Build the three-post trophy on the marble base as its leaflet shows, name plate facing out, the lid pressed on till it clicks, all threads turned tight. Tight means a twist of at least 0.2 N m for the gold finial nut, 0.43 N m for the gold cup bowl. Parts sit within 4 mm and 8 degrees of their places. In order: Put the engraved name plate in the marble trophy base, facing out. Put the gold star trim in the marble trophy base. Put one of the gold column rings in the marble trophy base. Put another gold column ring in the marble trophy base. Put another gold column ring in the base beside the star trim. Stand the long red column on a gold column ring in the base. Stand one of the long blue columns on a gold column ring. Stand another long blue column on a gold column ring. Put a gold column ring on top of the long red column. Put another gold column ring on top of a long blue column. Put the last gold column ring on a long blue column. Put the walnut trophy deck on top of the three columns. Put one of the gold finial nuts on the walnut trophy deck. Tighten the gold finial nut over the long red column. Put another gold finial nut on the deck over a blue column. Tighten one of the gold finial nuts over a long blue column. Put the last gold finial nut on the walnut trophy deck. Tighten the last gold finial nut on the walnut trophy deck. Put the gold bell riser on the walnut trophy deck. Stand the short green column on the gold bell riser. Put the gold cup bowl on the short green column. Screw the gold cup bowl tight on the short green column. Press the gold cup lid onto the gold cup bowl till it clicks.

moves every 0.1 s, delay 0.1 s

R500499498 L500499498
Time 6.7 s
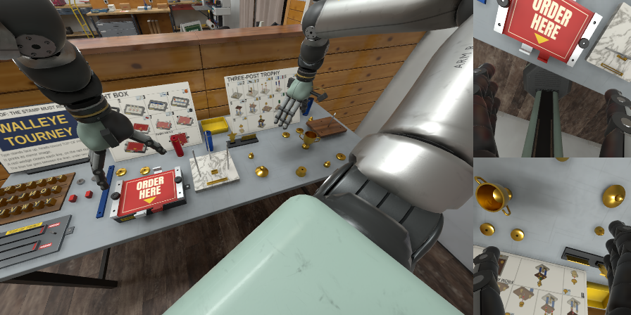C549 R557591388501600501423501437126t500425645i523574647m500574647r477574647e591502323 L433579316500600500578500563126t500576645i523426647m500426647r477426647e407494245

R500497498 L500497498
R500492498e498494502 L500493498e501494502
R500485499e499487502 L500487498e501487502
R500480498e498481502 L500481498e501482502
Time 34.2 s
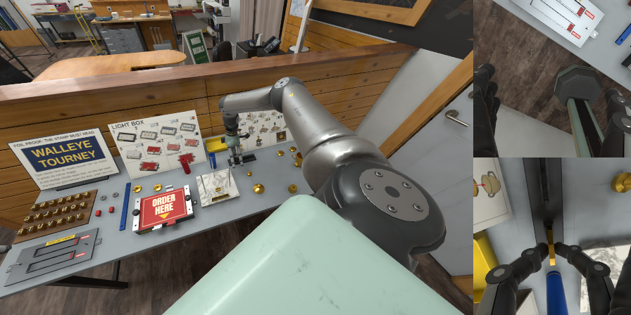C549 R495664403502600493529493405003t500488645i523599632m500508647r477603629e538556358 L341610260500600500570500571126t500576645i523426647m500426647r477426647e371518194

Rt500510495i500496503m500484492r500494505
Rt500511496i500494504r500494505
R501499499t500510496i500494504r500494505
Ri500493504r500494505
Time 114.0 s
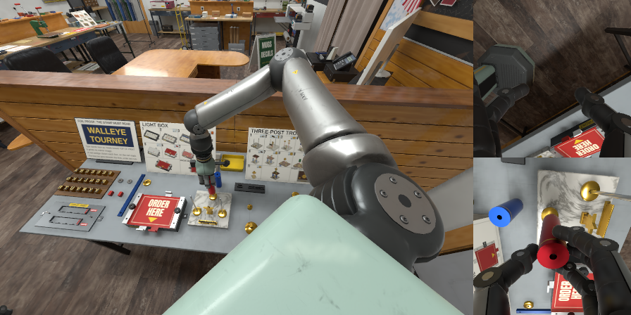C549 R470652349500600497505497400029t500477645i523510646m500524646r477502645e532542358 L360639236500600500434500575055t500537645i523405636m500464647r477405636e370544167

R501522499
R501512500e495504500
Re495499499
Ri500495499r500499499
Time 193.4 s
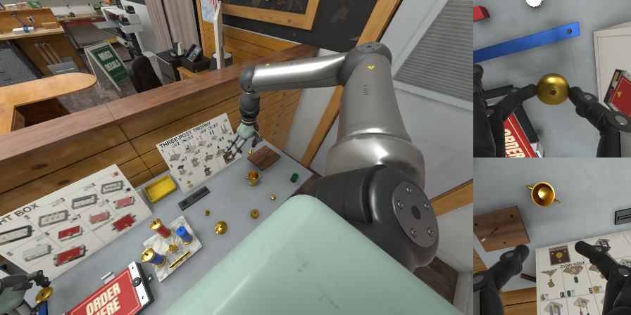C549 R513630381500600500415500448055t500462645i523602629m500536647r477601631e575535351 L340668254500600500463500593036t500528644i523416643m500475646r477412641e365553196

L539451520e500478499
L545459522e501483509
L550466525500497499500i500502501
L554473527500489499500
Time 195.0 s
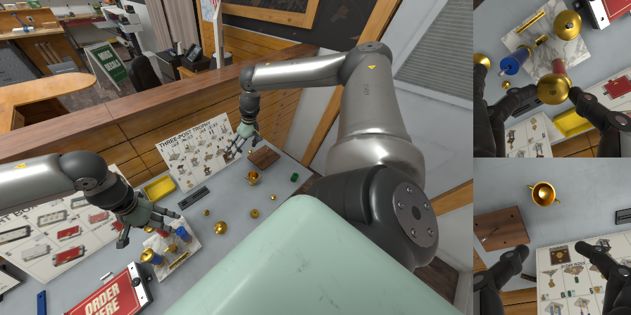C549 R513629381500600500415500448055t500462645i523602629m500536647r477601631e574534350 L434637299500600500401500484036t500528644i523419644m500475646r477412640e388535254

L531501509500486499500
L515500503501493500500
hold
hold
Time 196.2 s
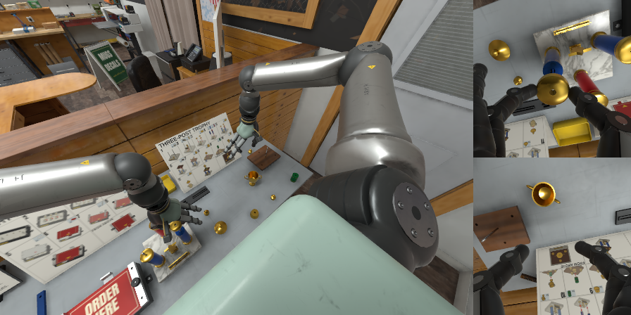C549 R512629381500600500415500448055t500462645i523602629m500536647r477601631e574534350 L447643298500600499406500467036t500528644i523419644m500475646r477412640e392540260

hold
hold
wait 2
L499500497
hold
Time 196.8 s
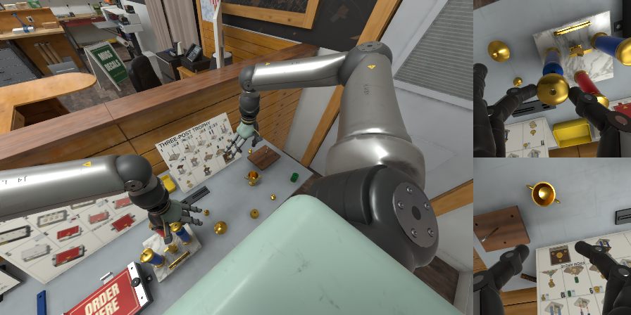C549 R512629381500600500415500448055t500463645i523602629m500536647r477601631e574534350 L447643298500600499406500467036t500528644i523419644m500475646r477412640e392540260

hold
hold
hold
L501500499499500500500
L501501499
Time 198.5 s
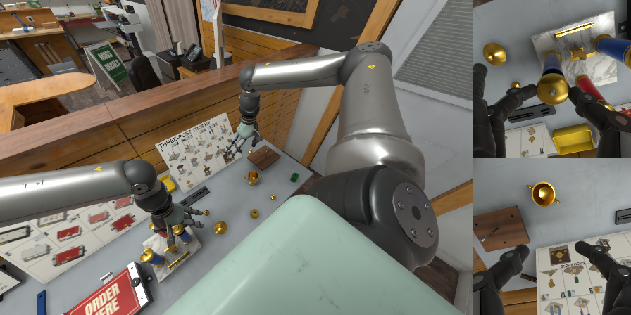C549 R512629381500600500415500448055t500462645i523602629m500536647r477601631e574534350 L447648298500600498406500467036t500528644i523419644m500475646r477412640e393544261

hold
L500505498
L500511498
L500513498
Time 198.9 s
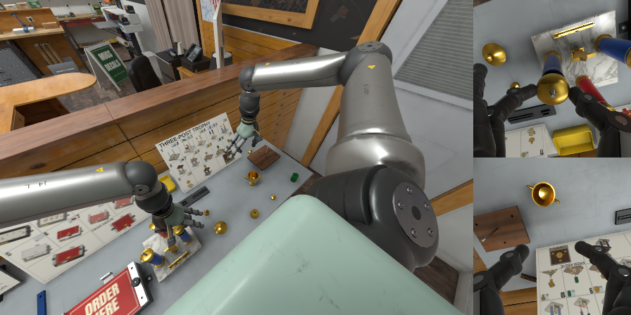C549 R512629381500600500415500448055t500462645i523602629m500536647r477601631e574534350 L447650298500600498406500467036t500528644i523419644m500475646r477412640e393544261

L499510499
L499506499
hold
hold
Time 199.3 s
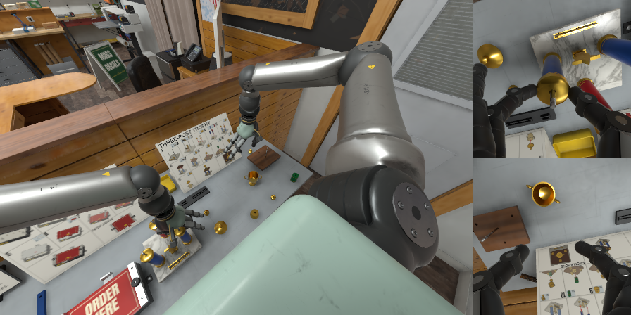C549 R512629381500600500415500448055t500463645i523602629m500536647r477601631e574534350 L447654298500600498406500467036t500528644i523419644m500475646r477412640e393548262

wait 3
Rt500496501m500504501
Rt500479501m500521501
Rt500456494m500545495r500502498
Rt500444484m500549490
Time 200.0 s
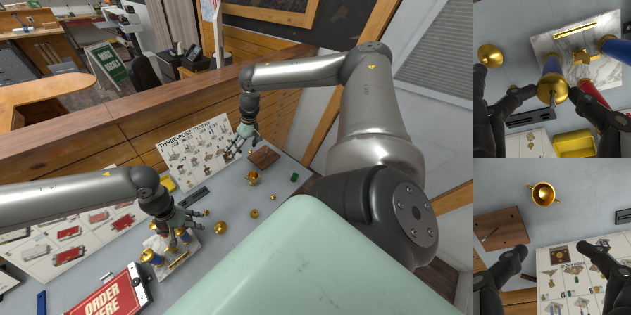C549 R512629381500600500415500448066t500458646i523602629m500541648r477601631e574534350 L447654298501600498406500467036t500528644i523419644m500475646r477412640e393548262

Rt500452480m500544483
Rt500470482m500528484
Rt500485488r500502497
Rm500507494r500502497
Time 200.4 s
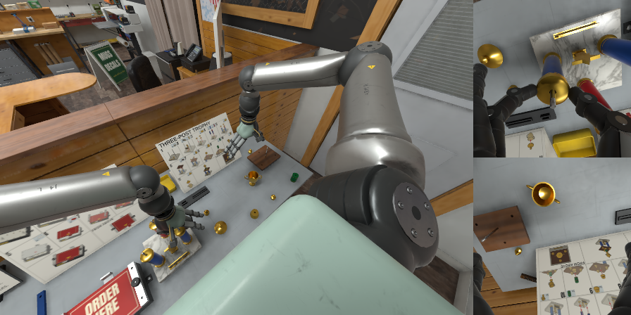C549 R512629381500600500415500448126t500404631i523602629m500595634r477600631e574534350 L447654298501600498406500467036t500528644i523419644m500475646r477412640e393548262

Rr500502497
hold
Lt500495499m500508498
Lt500499500m500501500
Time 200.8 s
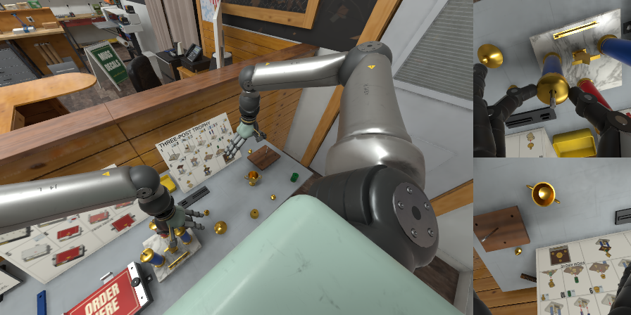C549 R512629381500600500415500448126t500398625i523602629m500601630r477598633e574534350 L447654298500600498406500467036t500529644i523419644m500475646r477412640e393548262

Lt500501500m500499500
hold
Lt500501500m500499500
Lt500501500
Lt500505500i500499499m500495500r500499499
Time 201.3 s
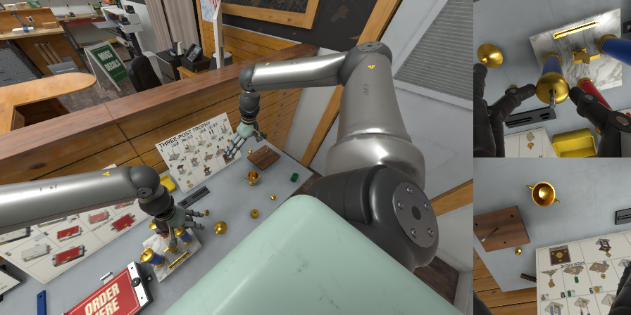C549 R512629381500600500415500448126t500398625i523602629m500601630r477598633e574534350 L447654298500600498406500467039t500530645i523419644m500473647r477412640e393548262

Lt500509500i500489493m500491500r500493495
Lt500508500i500484490m500492500r500489492
Lt500505500i500485490r500489491
Lt500501500i500489491r500494495
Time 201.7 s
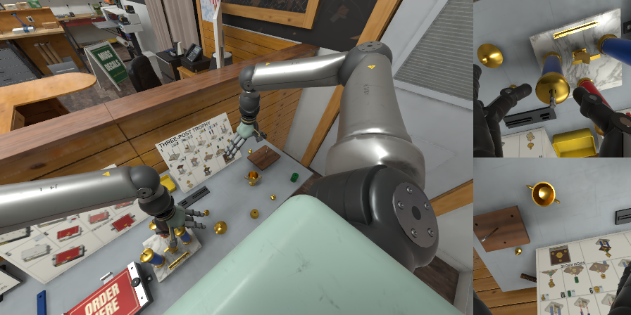C549 R512629381500600500415500448126t500398625i523602629m500601630r477598633e574534350 L447654298500600498406500467054t500537645i523407637m500465647r477404635e393548262

L500499498i500493494r500496497
Lr500497498
Lr500496496
L500491498i500499499r500497497
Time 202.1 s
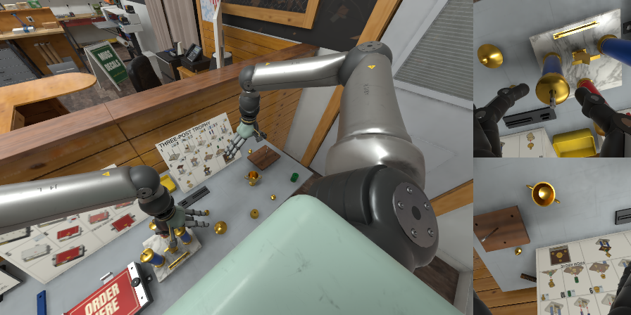C549 R512629381500600500415500448126t500398625i523602629m500601630r477598633e574534350 L447654298500600498406500467055t500537645i523399630m500464647r477401632e393548262

L499478498r500496496e498483497
L493467496r500496496
L485462491
L471464484
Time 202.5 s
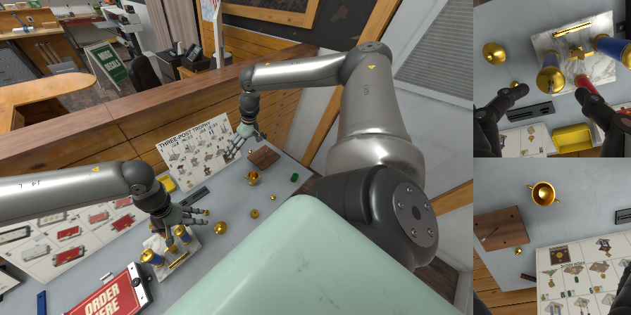C549 R512629380500600500415500448126t500398625i523602629m500601630r477598633e574534350 L446646298500600498406500467055t500537644i523398629m500464647r477401633e392542260

L457470477
L447477472e468483451
L443483470r500496496e470486446
L441488469e473493444
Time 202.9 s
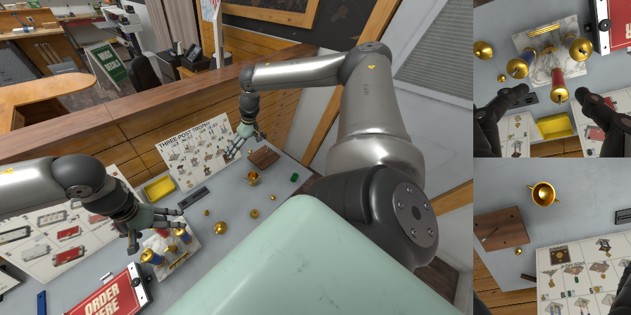C549 R512629381500600500415500448126t500398625i523602629m500601630r477598633e574534350 L425632287501600499406500467055t500537644i523398629m500464647r477402633e376531236

L442492469500500500500e478497444
L440494469r500494494e482499443
L440496469e487503447
L439498468e491505450
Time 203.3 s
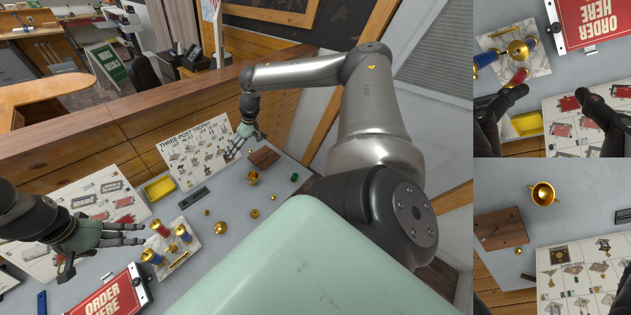C549 R513629381500600500415500448126t500398625i523602629m500601630r477598633e575534351 L402628276501600499406501467055t500537644i523398629m500464647r477402633e369530216

L440499469r500496496e494506453
L441500470e497507459
L441500470500499501500e499508465
L441501469e501506471
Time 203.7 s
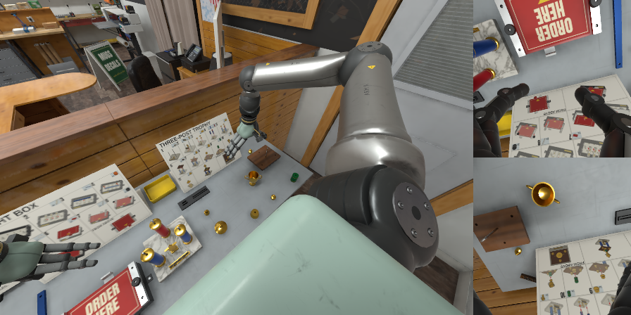C549 R513629381500600500415500448126t500398625i523602629m500601630r477598633e575534351 L375628263501600499406501467055t500537644i523398629m500464647r477401632e366533195

L440501469500500501500e501507476
L441501470r500496496e501506483
L441502470500500501500e501503490
L448502474e500503497
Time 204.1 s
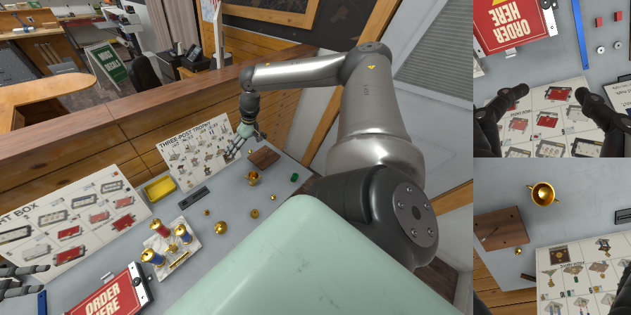C549 R513629381500600500415500448126t500398625i523602629m500601630r477598633e575534351 L349629250501600500406501466055t500537645i523398629m500464647r477402633e367536183

L462501481e500501500
L478500488r500496496
L492499495500500501500
hold
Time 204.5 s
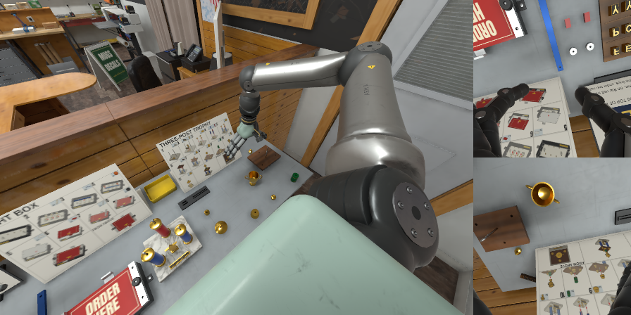C549 R513629381501600500415500448126t500398625i523602629m500601630r477598633e575534351 L330630241501600500406501466055t500537645i523398629m500464647r477402633e368537181

hold
Lr500496496
hold
Lr500494494
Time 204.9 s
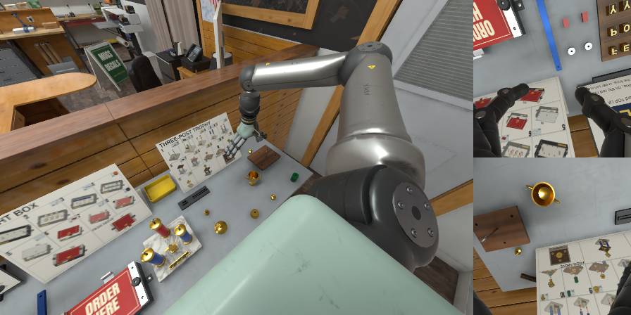C549 R513629381500600500415500448126t500398625i523602629m500601630r477598633e575534351 L330630241500600500406500466055t500537644i523398629m500464647r477402633e367537181

L502499501
L502499501
Lr500496496
hold
hold
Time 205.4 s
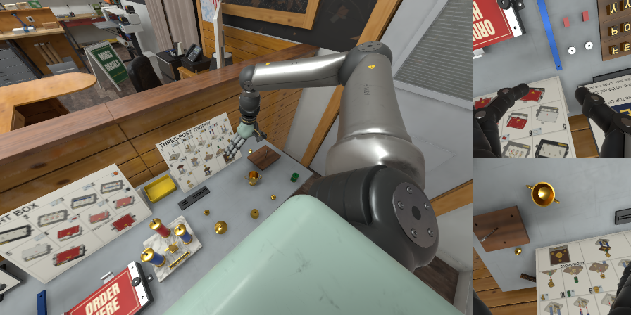C549 R513629381500600500415500448126t500398625i523602629m500601630r477598633e575534351 L331630242500600500406500466055t500537644i523398629m500464647r477401633e367537181

B499496504
B497485515
Lr500496496 B496471530
B494458542
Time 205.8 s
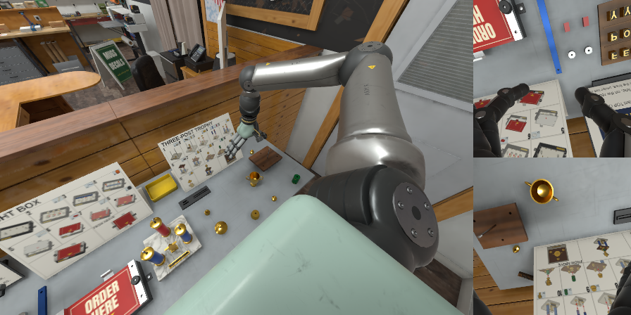C548 R514629381501600500415501448126t500398625i523602629m500601630r477598633e577534352 L331631242501600500406501466055t500537644i523398629m500464647r477402633e369537182

B493448552
Lr500496496 B492445555
B493448552
B494455546
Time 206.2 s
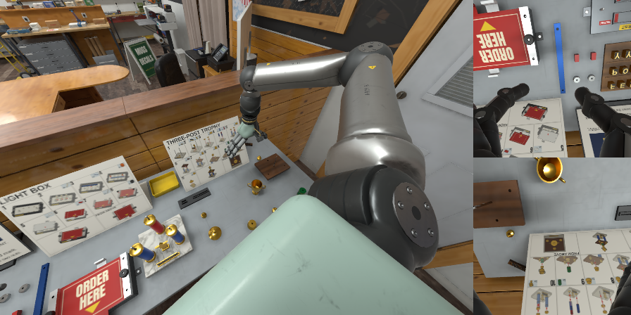C549 R513629381500600500414500448126t500398625i523602629m500601630r477598633e574534348 L331629242500600500406500466055t500537645i523398629m500464647r477402633e363537183

B496468533
Lr500496496 B498483518
hold
Lr500494494
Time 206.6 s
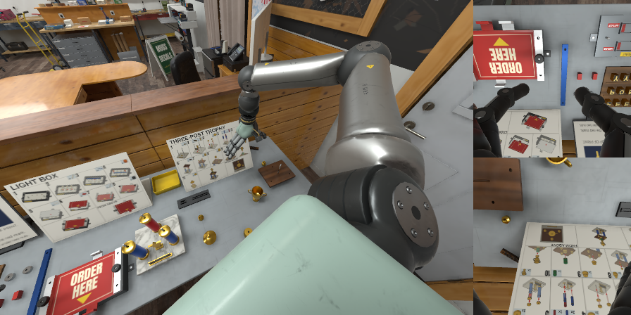C549 R512629380500600500415500448126t500398625i523602629m500601630r477598633e573534350 L330630241500600500406500466055t500537645i523398629m500464647r477402633e366537180

hold
hold
Lr500496496
hold
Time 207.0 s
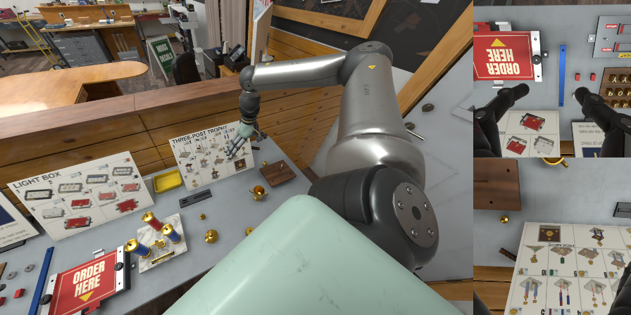C549 R513629381501600500415501448126t500398625i523602629m500601630r477598633e575534351 L331630242501600500406501466055t500537644i523398629m500464647r477401632e368537182

hold
hold
hold
Lr500496496
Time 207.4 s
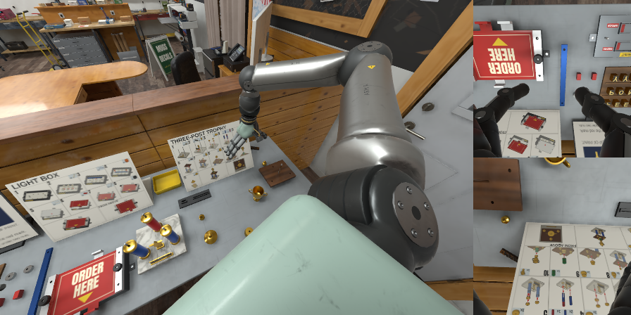C549 R513629381500600500415500448126t500398625i523602629m500601630r477598633e575534351 L331630242500600500406500466055t500537644i523398629m500464647r477402633e367537181

R508503499500496500500t500503503i500496502m500496502r500500498
R520511501500488500500t500505505i500494503m500495503r500498499
R533519503500478500500
R545524505500467501500i500497501r500499499 Lr500496496
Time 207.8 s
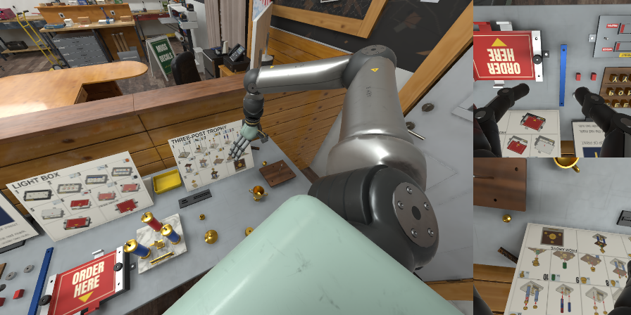C549 R520634382501600500426500433126t500401628i523597632m500596633r477596633e581537349 L331630242500600500406500466055t500537645i523398629m500464647r477402633e368537181

R551526506500460501500i500499501m500499501r500502499e532525486
R551525506500458500500i500501500m500501500r500501500e530526485
R551523506500457500500m500501500e527523484
R551521507501457500500e526519482 Lr500496496
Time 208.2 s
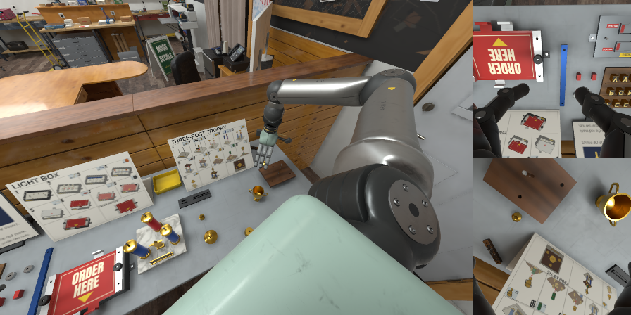C549 R539644384500600499470499405126t500403630i523596633m500596633r477597632e591545344 L330629242500600500406500466055t500537644i523398629m500464647r477402633e367537181

R553520507501458500500m500499500r500499500e523516483 Lr500494494
R556519508500460500500m500499500
R551516508500469500500
R540512506501482500500 Lr500496496
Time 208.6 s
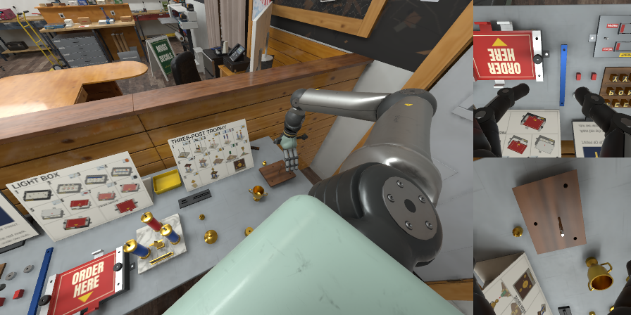C549 R563653388500600499530500405126t500403630i523596633m500596633r477596633e602553335 L330630242500600500406500466055t500537645i523398629m500464647r477401632e367537182

R524507503501492500500
R510502501
hold
R499498499500500499500
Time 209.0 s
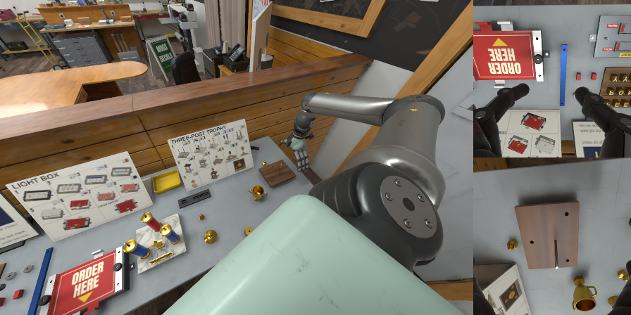C549 R571656390499600500541500409126t500403630i523596633m500596633r477595633e605555332 L330629242500600500406500466055t500537644i523398629m500464647r477401633e367537182

Lr500496496
hold
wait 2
Lr500496496
R500499498
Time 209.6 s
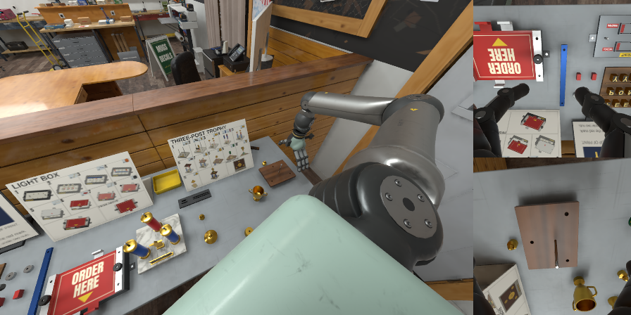C549 R571656390500600500541500409126t500403630i523596633m500596633r477595633e605555332 L330630242500600500406500466055t500537644i523398629m500464647r477402633e367537182

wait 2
Lr500496496
R501501499t500502502m500498501r500498501
R500511501t500505504i500496501m500495503r500495503
R498524502t500505504m500495503r500495503
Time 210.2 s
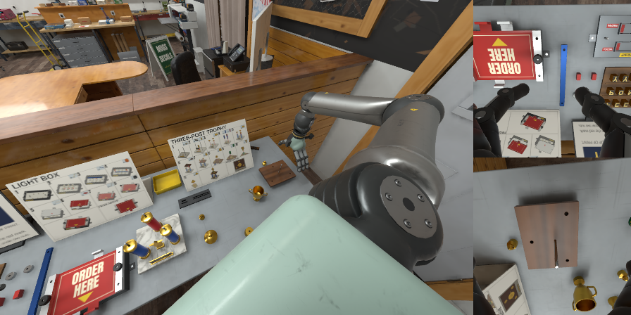C549 R571656389500600500541500409126t500403630i523596633m500595633r477595633e605555332 L330630242500600500406500466055t500537644i523398629m500464647r477402633e367537182

R497534502t500505505i500496502m500495504r500495504 Lr500496496
R497538502t500505504i500495504m500496503r500495504e483506515 Le499500502
R499540501t500506504i500495504m500494504r500495504
R500542498t500508505i500495504m500494504r500494504
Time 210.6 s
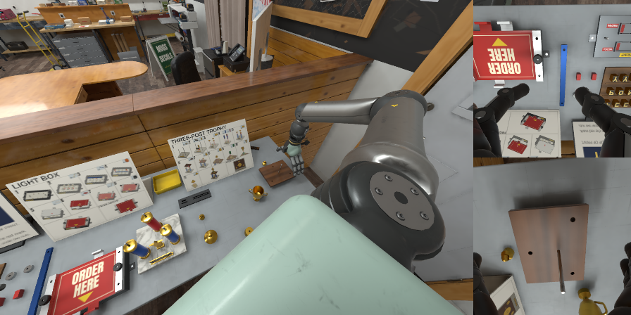C549 R570671391500600500541499409126t500409635i523591636m500589637r477589638e597557339 L330630242500600500406500466055t500537645i523398629m500464647r477403634e367537181

R500534499501499501500i500494504m500494504r500494504 Lr500496496
R500526499i500495504m500495503r500494504
R500514499t500504503i500495504m500495503r500494504
Rt500504503i500495504m500496503r500494504
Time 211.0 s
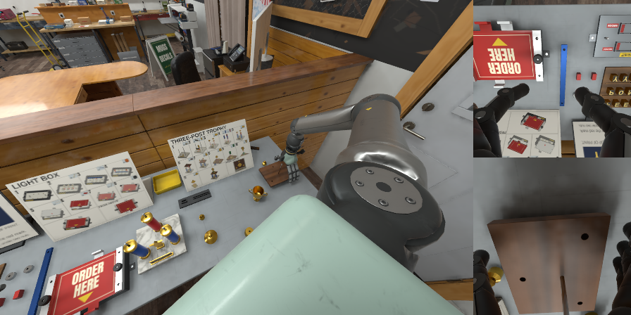C549 R570685391500600500542500409126t500415639i523585640m500583641r477583642e592560343 L330630242500600500406500466055t500537644i523398629m500464647r477403634e367537181

Rt500504503i500493504m500496503r500494504 Lr500496497
Rt500505503i500492504m500496503r500493503
Rt500506503i500491503m500494503r500492501
Ri500493502m500493502r500493500 Lr500496496
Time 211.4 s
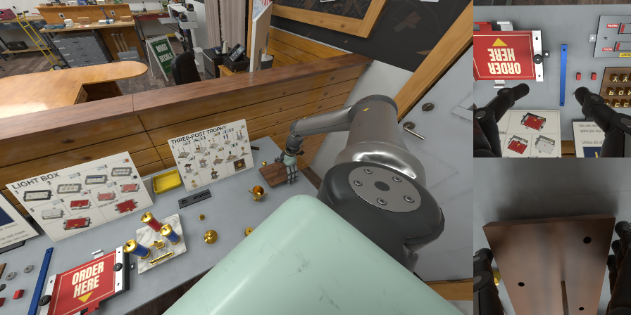C549 R570686391500600500542500409126t500419642i523577645m500578645r477574647e592561343 L330630242500600500406500466055t500537644i523398629m500464647r477401633e367537181

Rt500504502m500493501r500501500
Rt500498499i500499500 Lr500496497
Rt500503501i500497501m500498501r500494502 Lr500498498
Rt500515505i500491503m500492503r500487503 Lr500496496
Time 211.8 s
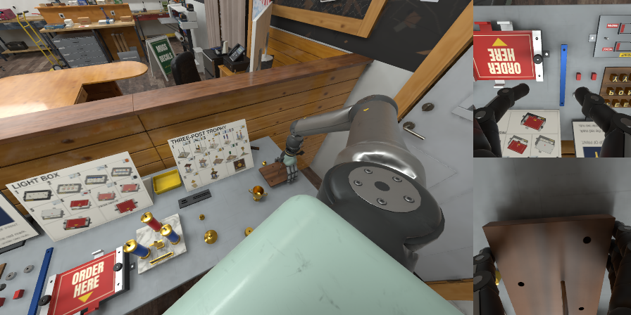C549 R570686391500600500542500409126t500421643i523573646m500572646r477574646e592561343 L330630242500600500406500466055t500537644i523398629m500464647r477400631e367537181

Rt500527508i500485504m500486504r500482503 Lr500498498
Rt500530508i500483505m500484505r500483504
Rt500532508i500482504m500483504r500481503
Rt500532508i500482503m500483503
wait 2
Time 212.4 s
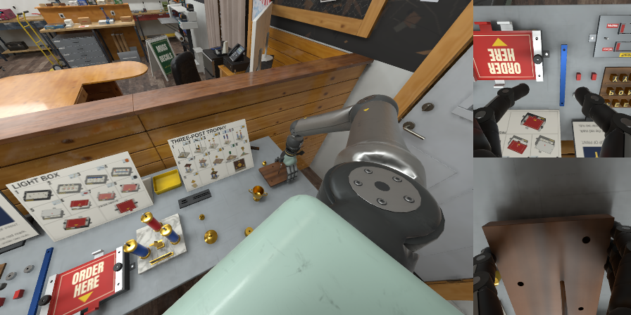C549 R570686391500600501542501409126t500423644i523570646m500570646r477569646e592561343 L330630242500600500406500466055t500537645i523398629m500464647r477397629e367537182

hold
R500484499
R498467498
R492453492
R483446484
